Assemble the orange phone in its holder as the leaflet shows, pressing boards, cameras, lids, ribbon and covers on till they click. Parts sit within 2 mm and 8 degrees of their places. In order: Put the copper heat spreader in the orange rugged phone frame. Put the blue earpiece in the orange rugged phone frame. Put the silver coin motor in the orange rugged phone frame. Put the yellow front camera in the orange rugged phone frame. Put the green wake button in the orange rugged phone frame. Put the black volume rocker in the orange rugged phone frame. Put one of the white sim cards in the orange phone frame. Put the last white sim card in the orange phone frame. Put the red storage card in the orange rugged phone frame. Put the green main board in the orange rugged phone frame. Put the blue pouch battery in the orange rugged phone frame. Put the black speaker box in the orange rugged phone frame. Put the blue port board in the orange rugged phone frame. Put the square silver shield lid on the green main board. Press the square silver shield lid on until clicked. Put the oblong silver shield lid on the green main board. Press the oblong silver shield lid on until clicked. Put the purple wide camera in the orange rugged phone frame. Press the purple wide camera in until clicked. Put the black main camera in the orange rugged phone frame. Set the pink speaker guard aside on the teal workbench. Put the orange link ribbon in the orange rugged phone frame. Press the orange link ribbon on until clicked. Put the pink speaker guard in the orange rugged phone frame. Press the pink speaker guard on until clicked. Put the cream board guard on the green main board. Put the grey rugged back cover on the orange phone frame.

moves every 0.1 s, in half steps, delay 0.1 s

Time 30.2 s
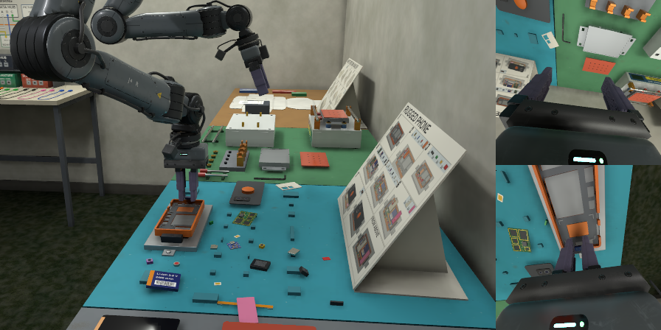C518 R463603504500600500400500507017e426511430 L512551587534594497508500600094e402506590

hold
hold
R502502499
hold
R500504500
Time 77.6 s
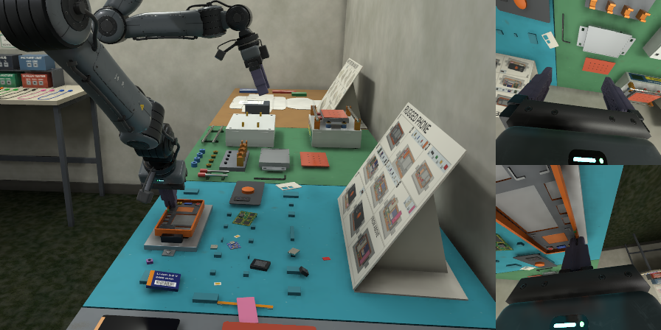C518 R454605504504585553400500508003e432498410 L511551587534594497508500600094e402506590

hold
R500500500
hold
hold
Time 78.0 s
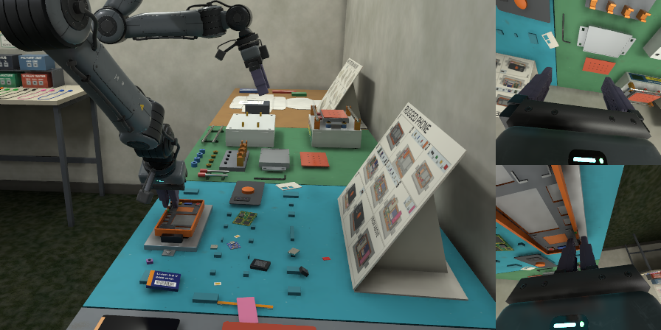C518 R454605503504585553400500508013e432498410 L511551587534594497508500600094e402506590

R498498501
R500492500
R500486500
R500480500
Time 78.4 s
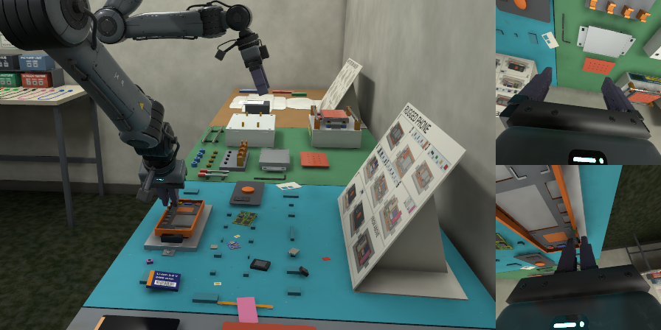C518 R454603503504585553400500508013e432497409 L511551587534594497508500600094e402506590

R499480491497504502500
R500488476493512507500
R500498448486526515500
R501504416476542522500
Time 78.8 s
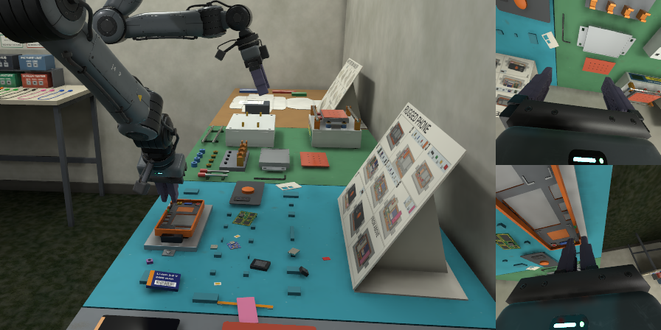C518 R454601497504588547402495518013e431494406 L512551587534594497508500600094e402506590

R500508390470556527500
R500510377467564526500
R501510371464568521500e496464473
R501510371463572517500
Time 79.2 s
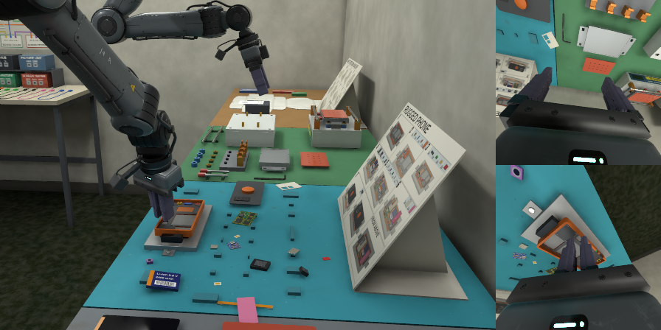C518 R454603471503598522423489563013e429485400 L511551587534594497508500600094e402506590

R503508380467568512500
R499508392469560508500
R501506418475546503500
R501504453486528500500
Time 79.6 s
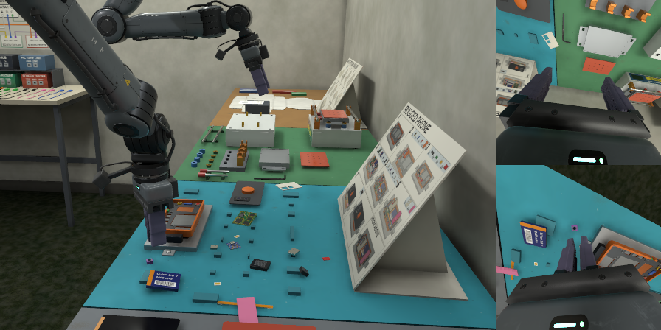C518 R455604448502600498459503591013e427481397 L511551587534594497508500600094e402506590

R499502478493512500500
hold
hold
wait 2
R497500500500502500495
